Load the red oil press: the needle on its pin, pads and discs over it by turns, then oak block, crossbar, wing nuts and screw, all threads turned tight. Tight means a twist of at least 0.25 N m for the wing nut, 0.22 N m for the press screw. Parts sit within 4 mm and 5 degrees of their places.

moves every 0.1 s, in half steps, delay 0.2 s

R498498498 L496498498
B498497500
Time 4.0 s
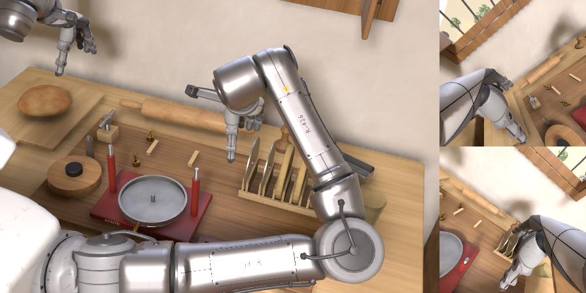C539 R521673468500600500533500594104t509490633i525612635m507613635r489613631e561663385 L427658516500600500467500406104t509510633i525388635m507387635r489387631e331627499

B491488500
R498498496 L500498496 B482475500
B475464501
B470457501
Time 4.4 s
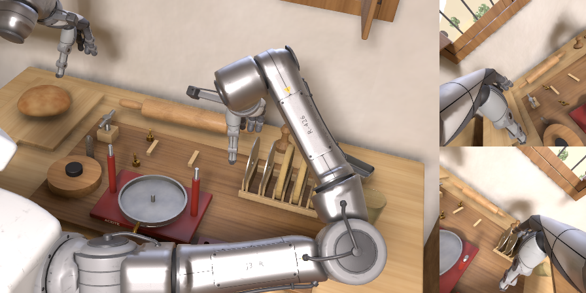C539 R523673464500600499533501594104t509490633i525612635m507613635r489613631e565663380 L430659513500600499467499406104t509510633i525388635m506387635r489387631e334627494

B467453500
B466453500
B468456501
B473462501
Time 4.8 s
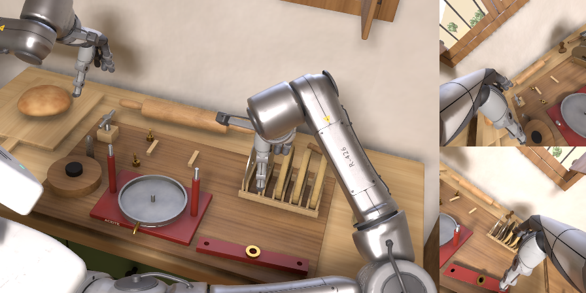C539 R538673443500600500533500594104t509490633i525612635m507613635r489613631e579663361 L445658491500600500467500406104t509510633i525388635m507387635r489387631e348627474

B479471500
B487482500
hold
hold
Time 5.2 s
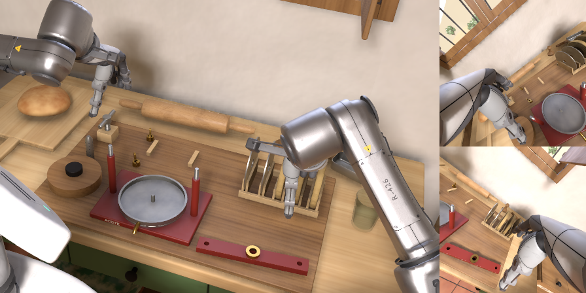C539 R548673430499600500533500594104t509490633i525612635m507613635r489613631e588663348 L454658478500600500467500405104t509510633i525388635m507387635r489387631e357627461

hold
hold
hold
hold
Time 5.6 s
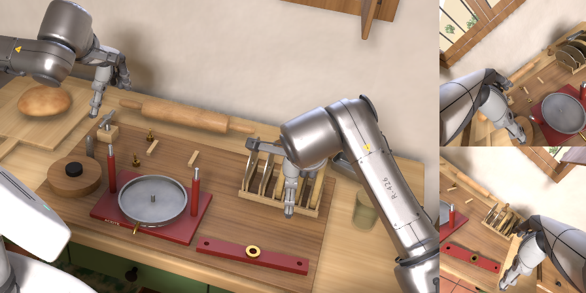C539 R547673431500600500533500594104t509490633i525612635m507613635r489613631e588663348 L453659479500600500468500405104t509510633i525388635m507387635r489387631e357627461

hold
hold
hold
hold
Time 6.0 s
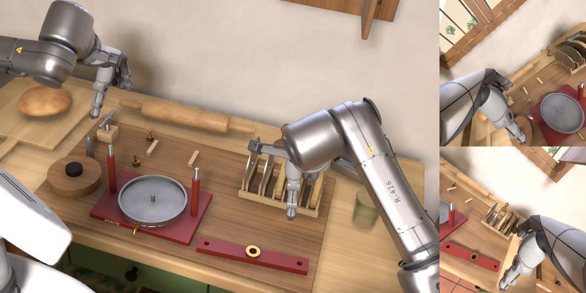C539 R547673430500600500533500594104t509490633i525612635m507613635r489613631e588663348 L454658478500600500467500405104t509510633i525388635m507387635r489387631e357627461

R498496496 L498496496
R498484498e500490504 L498484498e502488502
R498468500e500472504 L496468500e502472502
R496454500e500460506 L496456498e502460502
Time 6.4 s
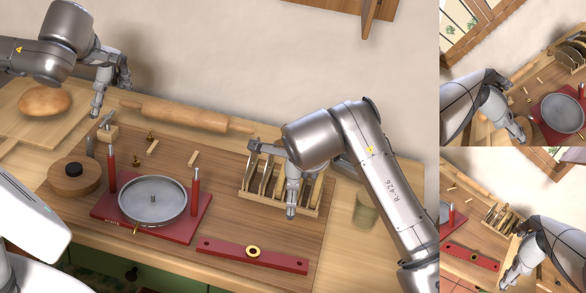C539 R547672430500600500533500594104t509490633i525612635m507613635r489613631e588662348 L454657478500600500467500405104t509510633i525388635m507387635r489387631e357626461

R496450498e500456506 L496452498e502458502
R496454498e500458504 L498454498e502458502
R498464498e500464502 L498464498e502464502
R498482498e500482502 L498482498e502480502
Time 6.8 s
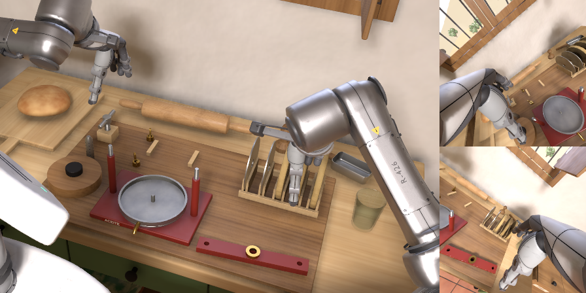C539 R547661431500600500533500594104t509490633i525612635m507613635r489613631e588652348 L454646478500600500467500405104t509510633i525388635m507387635r489387631e357617461

Le502498502
hold
hold
hold
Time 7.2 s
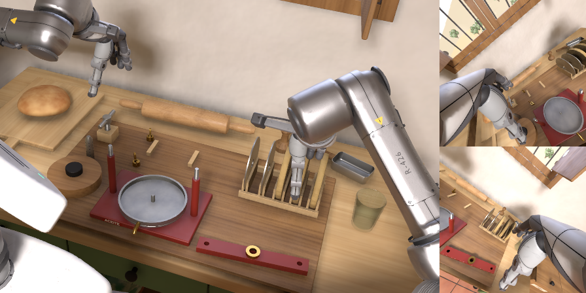C539 R547660430500600500533500594104t509490633i525612635m507613635r489613631e588650348 L454645478500600500467500405104t509510633i525388635m507387635r489387631e357614461

R500500504502506500500t500501500i500499500m500499500r500499500 L492506503500496500500t500499500i500501500m500501500r500501500
R505504512504512500500t501504501i500496501m500495500r500496500 L487520511500492500500t501496501i500504501m500505500r500504500
R512514525506522502500t501507500i500493500m500492500r500492500 L480542527500486500500t501493500i500507500m500508500r500508500
R517522537508534505500t501509500i500491500m500490500r500490500 L471564538500480500500t501491500i500509500m500510500r500510500
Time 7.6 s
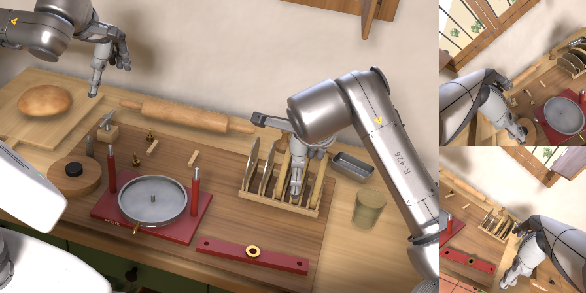C539 R548660432499600501537499593102t509492633i525610635m507611635r489611631e588650348 L453647479500600500470500405102t509508633i525390635m506389635r489389631e357615461

R523528548510542505500t502510500i500490500m500490500r500490500 L464580548500474500500t502490500i500510500m500510500r500510500
R526530552512548505500t502510500i500490500m500490500r500490500 L462588551500472500500t502490500i500510500m500510500r500510500
R526532554514550505500t502510500i500490500m500490500r500490500 L462590553500470500500t502490500i500510500m500510500r500510500
R528534554514552505500t502510500i500490500m500490500r500489500e493502542 L460592553502470500500t502489500i500510500m500511500r500511500e489548515
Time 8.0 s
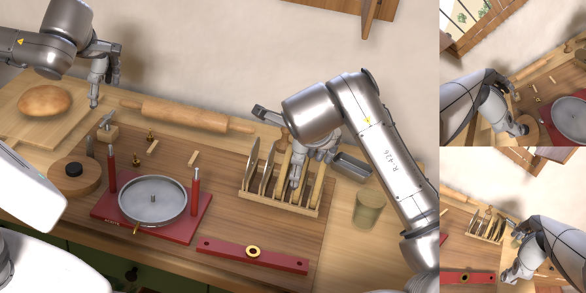C539 R553667442496600508563496578077t511504634i525597636m506598635r489598631e588653355 L446664490500600499488499401077t511496634i525403636m506402635r489402631e353624464

R528534554514552505500t502511500i500490500m500489500r500489500e491494543 L460592553502470500500t502489500i500510500m500511500r500511500e491546513
R526532552514550503500t502511500i500490500m500489500r500489500e488496547 L460590551502470500500t502489500i500511500m500511500r500511500e495548514
R526532554514550503500t502510501i500489500m500489500r500490500e486500553 L462590553502470498500t502490500i500511500m500510500r500510500e499552514
R528534556514552505500t501509501i500489500m500489500r500490500e484496557 L464590553500470498500t501491501i500507500m500505500r500505500e503554514
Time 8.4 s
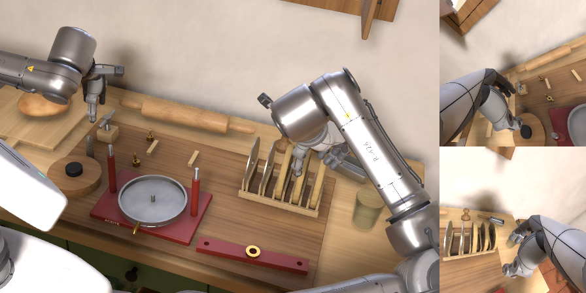C539 R560674455497598519588493548050t513518634i525584636m506584635r489584631e586652364 L438684502500600500511500401049t513482634i525416636m506417635r489416631e351634467

R528534554514552505500t501509500i500494500m500493500r500495500e480490559 L466582548500474500500t500497500i500505500m500505500r500505500e505548512
R526532554514550505500t501504500i500495500m500495500r500495500e477488561 L469570540502478500500t500498500i500504500m500504500r500504500e505538508
R526532554514550505500t501504500i500496500m500496500r500496500e473488564 L478548526502484500500t500498500i500502500m500501500e506528506
R526532552512550505500t500503499i500496499m500498499r500496500e469486566 L487526515502490500500t501489498i500506499m500502499r500502500e506522506
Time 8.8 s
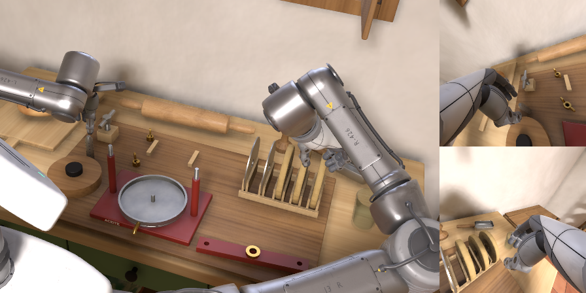C539 R567682468502596528599495510029t515528634i525574636m506573635r489575631e582651376 L431702513500600500531500405034t514475634i525425636m506424635r489424631e351643469

R525528548512546503500t501512497i499493498m500496499e467486564 L494510506t500499500i500501500m500501500
R521524542512538503500t500500499i500499500m501500500e470484552 Lt500496499i500503499m500502500
R514516527508526503500t500504499i500498500m500499500e477488536 L498498498500500500500t499504501i500498500
R507508515504516500500t499496502i501503501m500501501e484494525
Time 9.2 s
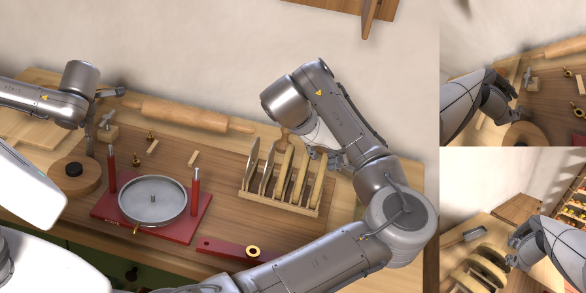C539 R573689479509593534597499476017t516535633i524567634m507569635r489571631e576647387 L430707515500600500535500406026t515470634i525428635m506426635r489426631e351646470

R502502506502508500500e489498519
hold
Rt500499500
hold
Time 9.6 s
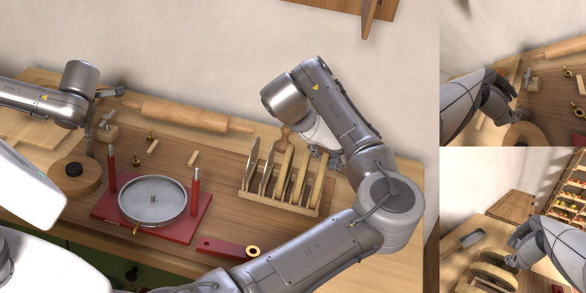C539 R574690481512593535595500469023t515531635i525570635m507570636r489571631e574646391 L430706515500600500535500406029t515472634i525427635m506427635r489426631e351646470

hold
hold
L498498496
R498496496 L498496496
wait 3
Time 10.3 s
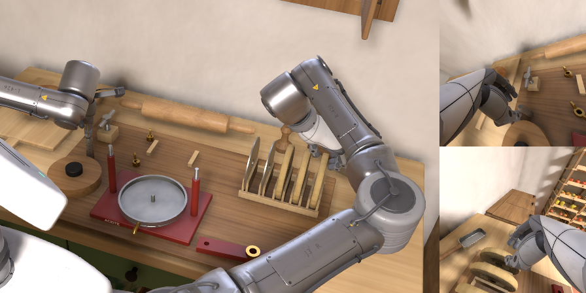C539 R574690481512593535595500469023t515531634i525570635m507570636r489571631e574646390 L430706515500600500535500406029t515472634i525427635m506427635r489426631e351646469

L498506498
L498514498
L500524498
L500534498
L500540498
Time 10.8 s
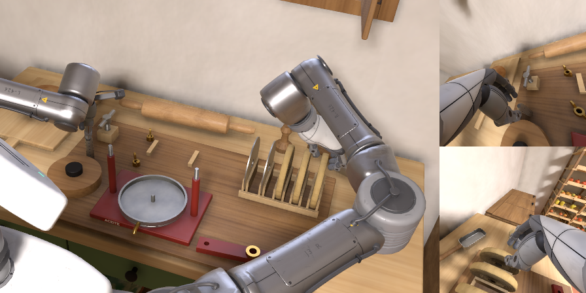C539 R574690481512593535595500469023t515531634i525570635m507570636r489571631e574646390 L430709515500600500535500406029t515472634i525427635m506427635r489426631e351648470

L498540498t500498500i500501500m500501500r500502500
L498530498t501495500i500504500m500504500r500505500
L500518498t501495500m500504500r500505500
L500506498t501495500i500504500m500505500r500505500
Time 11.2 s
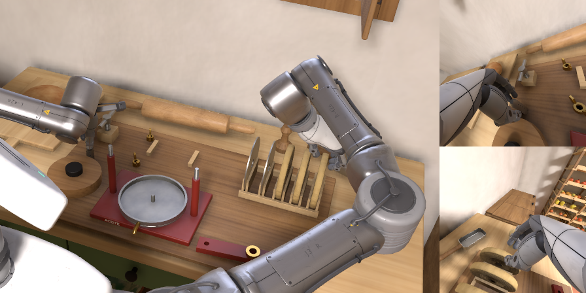C539 R574690481511593535595500469023t515531634i525570635m507570636r489571631e574646390 L430718515500600500535500406026t515470634i525428635m506428635r489428631e352653470

Lt501496500i500504500m500505500r500505500
Lt501496500i500504500m500505500r500505500
Lt501496500i500504500m500505500r500505500
Lt500501500i500499500m500502500r500505500
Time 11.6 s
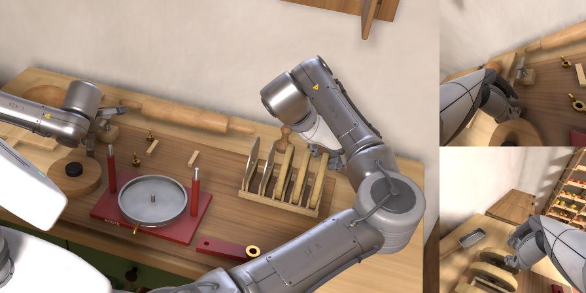C539 R574690481512593535595500469023t515531634i525570635m507570636r489571631e574646390 L430719515500600500535500406015t516465634i525433635m506434635r489435631e352653471

Lt501494498i499502499m500501499r500503500
Lt501488496i499505498m500502498
L498494498t501488497
L498486498t501490497i500506498m500503499e504488500
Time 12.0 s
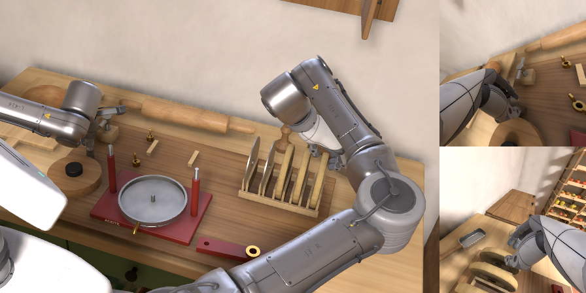C539 R574690481512593535595500469023t515531634i525570635m507570636r489571631e574646390 L430719515500600500535500406013t516464634i525433635m506435635r489439631e352653471

L500472498t500491497
L502456496t500490497i499507498
L513442485t500490497
L528436472t501489497i498508498m500504499
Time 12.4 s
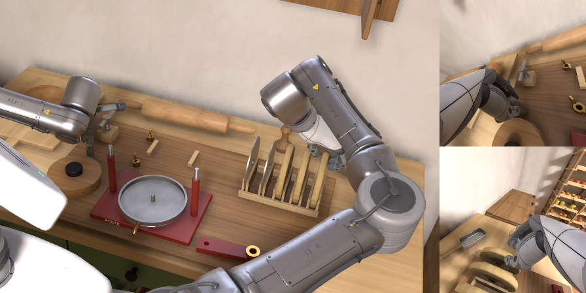C539 R574690481512593535595500469023t515531634i525570635m507570636r489571631e574646390 L430713515500600500535500406012t516463634i525433635m506435635r489439631e352650470

L545436455t501487496m500504498
L565438439t501486496i499509497e561464511
L577442429t501487496m500504498e577454510
L582442424502500502500t501487496e588432502
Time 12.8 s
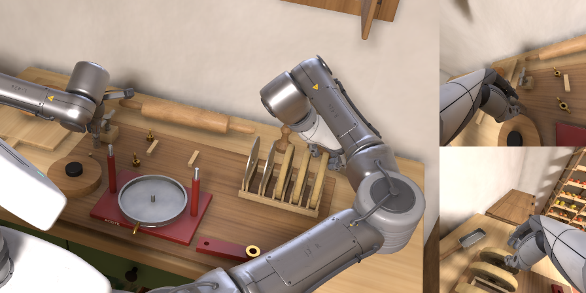C539 R574690481512593535595500469023t515531634i525570635m507570636r489571631e574646390 L440700506500600500535500406012t516463634i525433635m506435635r489439631e359643471

L582446422t501487495e593416493
L582450422t500487495e596408481
L576468427t500487495e590434481
L565492437500500500500t500487496e581466486
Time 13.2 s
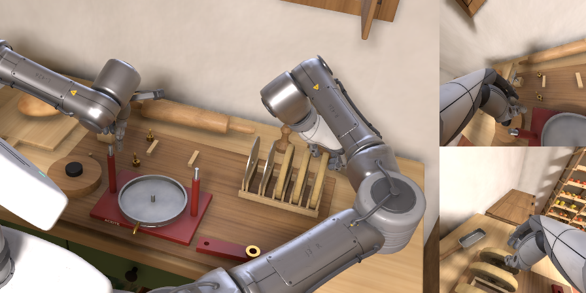C539 R574690481512593535595500469023t515531634i525570635m507570636r489571631e574645390 L458689490499600502535502406012t516463634i525434635m506435635r489439631e378625470

L552522450t500487496e573480489
L541550459t500487496e567500495
L533566466t500487496e556526504
L526566472500500500500t500487496
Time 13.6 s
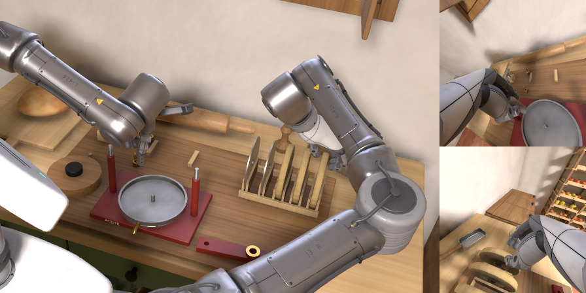C539 R574690481511593535595500469023t515531634i525570635m507570636r489571631e574645390 L471695477499600502535502406012t516463634i525434635m506435635r489439631e395620467

L520550479t500487496
L511534485t500487496
L503516490t500487496
L498504496t500487496
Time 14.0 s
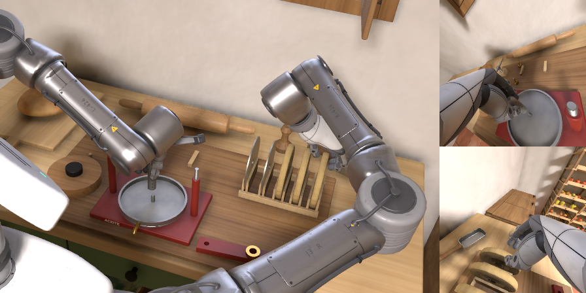C539 R574690481511593535595500469023t515531634i525570635m507570636r489571631e574645390 L475705473499600502535502406012t516463634i525434635m506435635r489439631e403626468

Lt500487496
Lt500487496
Lt500487496
Lt500487496
Lt500487496
Lt500487496
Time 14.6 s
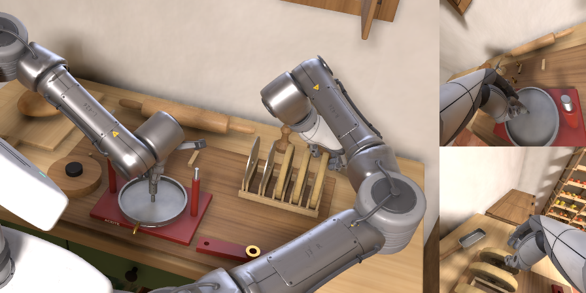C539 R574690481511593535595500469023t515531634i525570635m507570636r489571631e574645390 L475706473499600502535502406012t516463634i525434635m506435635r489439631e403627468

Lt500487496
Lt500487496
Lt500487496
Lt500487496
Lt500487496
L496500498502500498500t500487496
L496502496504500498500t500487496
L496502494504500498500t500487496
L496502494504500498500t500487496i498509497
L496506496t500487496
L498508498t500487496
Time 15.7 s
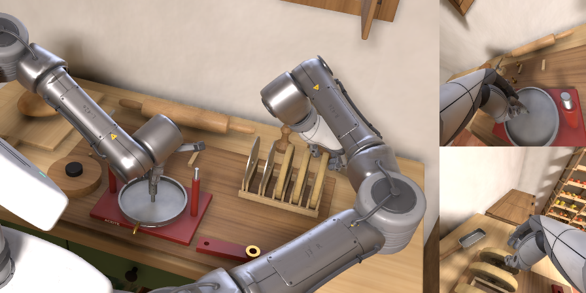C539 R574690481511593535595500469023t515531634i525570635m507570636r489571631e574645390 L475707473500600505535504407012t516463634i525434635m506435635r489439631e403627468

L498510500t500487496
L498510500t500487496
L496508498t500487496
L496508498t500487496
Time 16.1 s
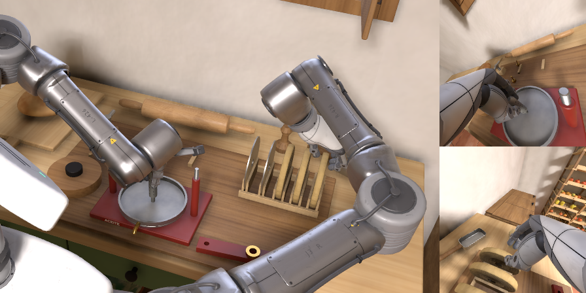C539 R574690481511593535595500469023t515531634i525570635m507570636r489571631e574645390 L475709473500600505535505407012t516463634i525434635m506436635r489439631e404629469

L498508498t500487496
L498508498t500487496
L498508498t500487496
L498508500t499487496
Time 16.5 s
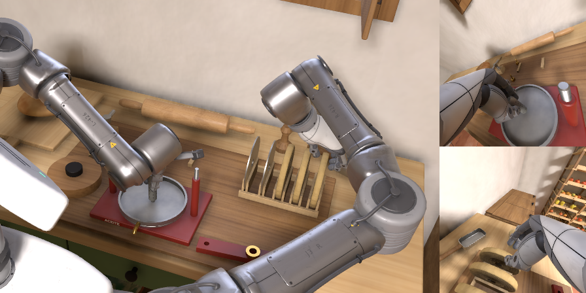C539 R574690481511593535595500469023t515531634i525570635m507570636r489571631e574645390 L475712472500600505535505407012t516463634i525434635m506436635r489439631e405631469

L496508500t499487496
L496508498t499487496
Lt499487496
L498498498t499488496
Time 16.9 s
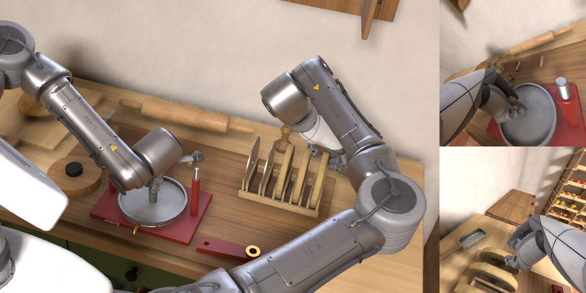C539 R574690481511593535595500469023t515531634i525570635m507570636r489571631e574645390 L475713473500600505535505407012t516463634i525434635m506436635r489439631e405632469

Lt499488496
L498498500t499488496
Lt499488496
Lt499487496
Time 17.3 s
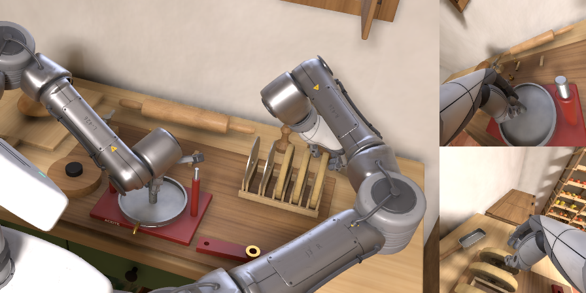C539 R574690481511593535595500469023t515531634i525570635m507570636r489571631e574646390 L475713472500600505535505407012t516463634i525434635m506436635r489439631e405632469

Lt499487496
R498498498 Lt499492498i499506498m500503499
R498504498 Lt500498500i500501500m500501500
R496514498 L496496498t500501500i500499500m500499500
R496524500 Lr500499500
R498532500 Li500499500m500499500r500498500
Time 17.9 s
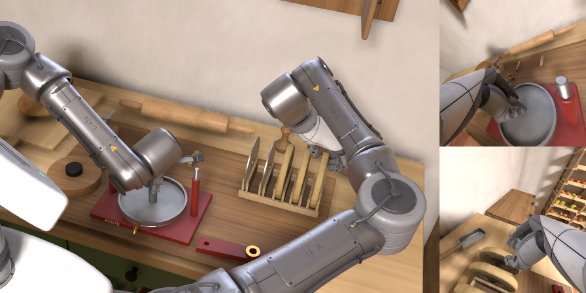C539 R574692481511593535595500469023t515531634i525570635m507570636r489571631e574646390 L475713472500600505535505407014t516464634i525433635m506435635r489439631e405632469

R498536500 Lt500501500i500499500m500499500r500498500
R498534498t500503500i500497500m500497500r500497500 Lt499503500i500496500m500496500r500496500
R496524498t501505500i500495500m500494500r500495500 Lt499507500i500494500m500493500r500491500
R496514498t501505500i500495500m500494500r500495500 Lr500490500
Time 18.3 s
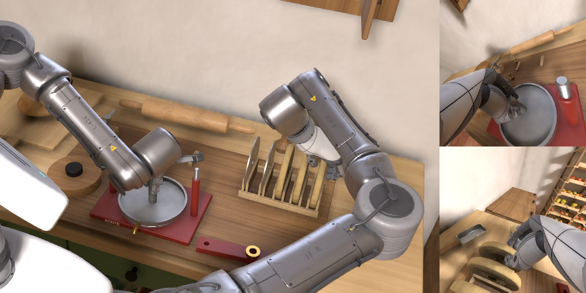C539 R574700481511593535595500469021t515532634i525569635m507569636r489570631e575650391 L475713472500600505535505407018t516466634i525430635m506433635r489437631e405632469

Rt501505500i500495500m500494500r500495500 Li500498500r500492500
Rt500499500i500494500m500499499r500495500
Rt501507498i499496499m500497499r500494500 Lm500499500
R498500500t502520493i498491496m499494497r500497499
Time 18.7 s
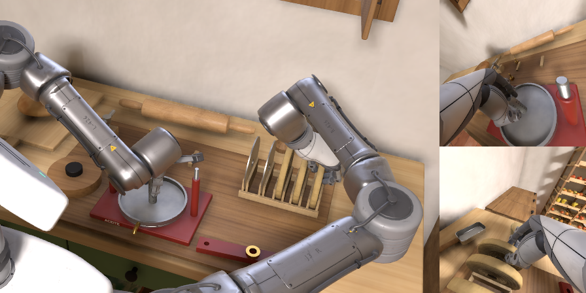C539 R574701481512593535595500469013t516534635i525564636m507564636r489564632e575651391 L475713472500600505535505407029t515472634i525426635m506427635r489426631e405632469

R496498500t504531487i497487493m499491496r500495498 L498496500
R496490500t504531487i498485494r500494498 L498488500
R496476500t503530487i498484494m500491496r500494498 L496472500500502500500
R496456498t503530488 L494452500
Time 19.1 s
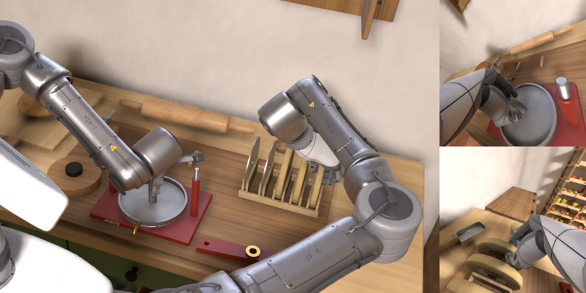C539 R574701481511593535595500469010t516537634i525563635m506563635r489563632e575651391 L475712473500600505535505407030t515472634i525426635m506426635r489426631e405631469

R496442496t503530488 L488434501500508500500
R496432494t503530487 L473422506500518500500
R493428487t503530487 L459420515498528500500
R486428469t503529487e501452482 L444424524498540502500e390464494
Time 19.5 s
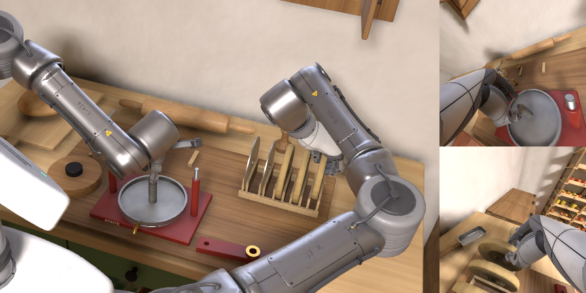C539 R574691481511593535595500469010t516537634i525563635m507563635r489563632e574646390 L473699474500600505528505404030t515472634i525426635m506426635r489426631e397624468

R480434448t503529487e504436466 L430436531498550502500e368476490
R472440424t503529487e508428448 L419448534498552500500e353494485
R462446413502500504500t503529487e506428440 L413462538498552500500e347510477
R449452424505502512500t502529488e504446448 L407476541498552502500e350522467
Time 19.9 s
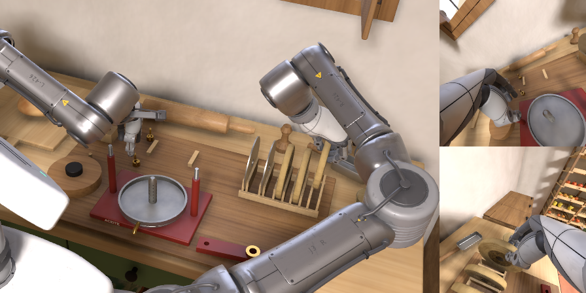C539 R570677471512593536595500469010t516537634i525563635m507563635r489563632e575632382 L459685480501600503494503400030t515472634i525426635m506426635r489426631e369618466

R436456443509504521500t502529488r500494498e499458462 L405484543498554502500e355526455
R418466468512504533500t502529488e497472480 L402488545498554500500e366526444
R403476487515504541500t502529487e498490494 L405488543498550500500
R394488496517504547500t502529487e502506504 L415488538498546502500
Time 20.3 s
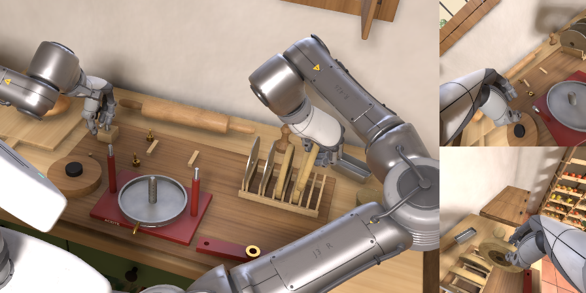C539 R556668459499591542593516468010t516537634i525563635m507563635r488562632e576622372 L439681490501600501455501411030t515472634i525426635m506426635r489426631e337622456

R392494500518504549500t502529487e503514508 L432490531500538502500
R392498502520504550500t502529487e505518508 L454494521500526500500
R392500502520504550500t502529487e507526509 L473496510500516500500
R390500502520504550500t502529488e507534515 L488496505
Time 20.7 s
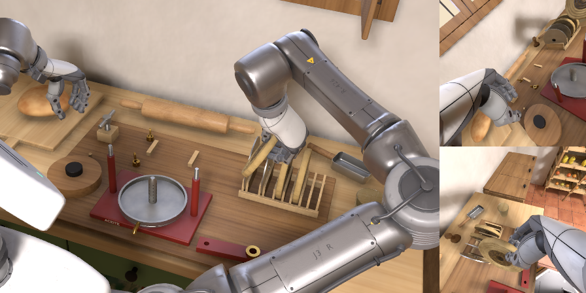C539 R532666459472579555581550469010t516537634i525563635m507563635r488562632e576624373 L424680497501600500432501426030t515472634i525426635m506426635r489426631e323624446

R390500500520504550500t502529488r500494497
R390500500520504550500t502529488
R394508500519502547500t502529488
R408522501517502543500t502529487r501496498 L500498496
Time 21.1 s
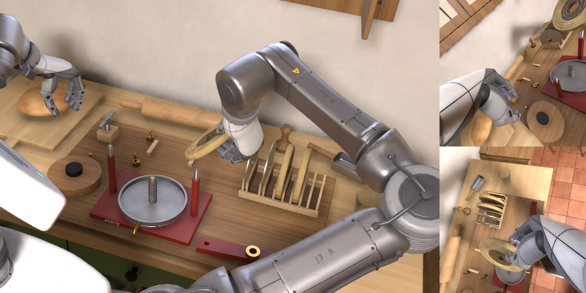C539 R505665461448552568553582478010t516537634i525563635m507563635r488562631e577630376 L423679498501600500430500429030t515472634i525426635m506426635r489426631e322624445

R428540501515502537500t502529487m500492497
R450562500514502531500t502529487
R466578498510500527500t502529488e512558501
R474586496508500523500t502529488r500496498e512558499
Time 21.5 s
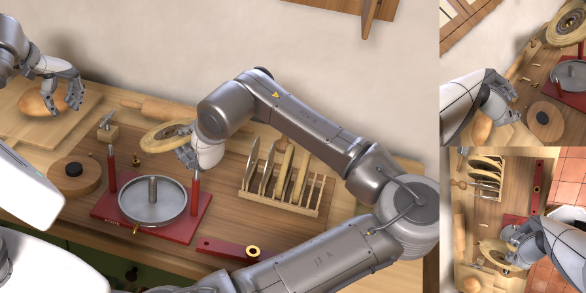C539 R491673462440533573533593485010t516537634i525563635m507563635r489562631e578639379 L422679498501600500430500428030t515472634i525426635m506426635r489426631e322624445

R478586496509502519500t501529488
R480580497509502517500t501529488
R482566495507500515500t501529487r500496499
R488546495503500510500t501529487r500497499
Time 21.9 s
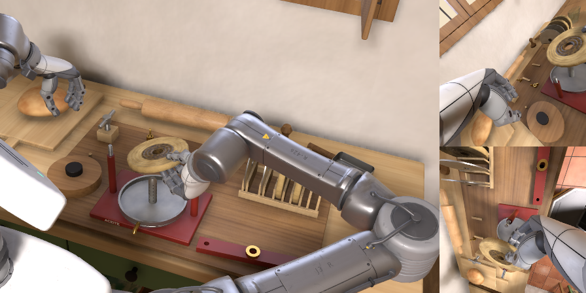C539 R486691462437519575519598491010t516537634i525563635m507563635r489562631e580651380 L423679498500600500430500428030t515472634i525426635m506426635r489426631e322624445

R492526495502500506500t501529487
R496510498502500504500t501529488r500496498
R498502498t501529488
Rt501529488
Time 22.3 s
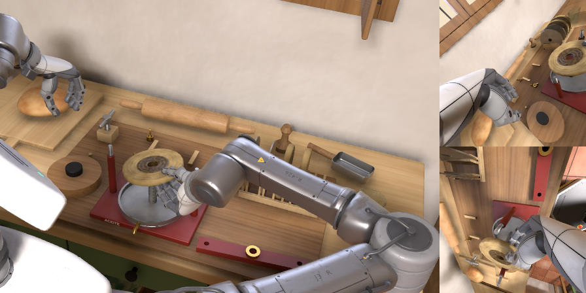C539 R484697462436514576514599493010t516537634i525563635m507563635r489563631e581657380 L423679498500600500430500428030t515472634i525426635m506426635r489426631e322624445

Rt501529488
Rt501529488r500497499
Rt501529487
Rt501529487 L500498496
Rt501529488 L502498496
Rt501529488
